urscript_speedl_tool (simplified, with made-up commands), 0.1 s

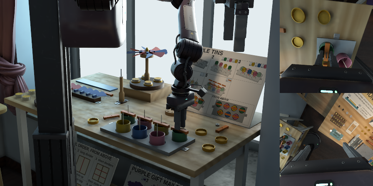R 196 170 889, 0 100 0, -2 0 -100, 110. L 146 595 1449, 0 100 0, -66 0 -75, 20. Base. Camera 665, 0 31 95, 100 0 0

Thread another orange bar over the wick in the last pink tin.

right: speedl(in_tool([0.000, 0.000, 0.000, 0.00, 0.00, 0.00]), a=5)
right: rq_move(0)
left: speedl(in_tool([-0.001, 0.001, -0.052, 0.00, 0.00, 0.00]), a=5)
left: rq_move(209)
set_base([0.000, 0.000, 0.00])
